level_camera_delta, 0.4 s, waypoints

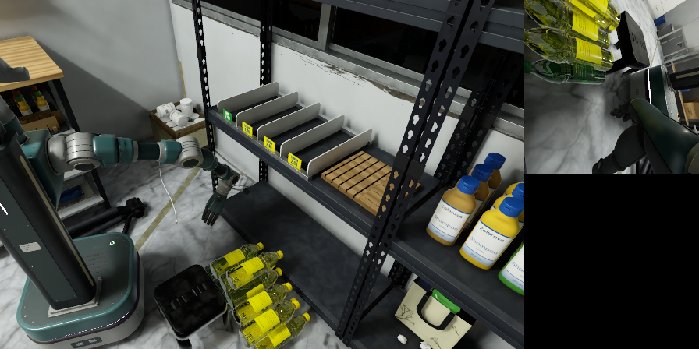R -213 1161 1087, -31 92 24, -29 16 -95, 90, tips 15 -6 124, 21 97 127, 4 101 125, -13 100 121, -28 100 105. Base. Camera 1360, 1 64 77, 100 -1 0

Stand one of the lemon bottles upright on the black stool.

R567479418470460487501t500500500i500505498m500500500r500500500l500500500 B500500500
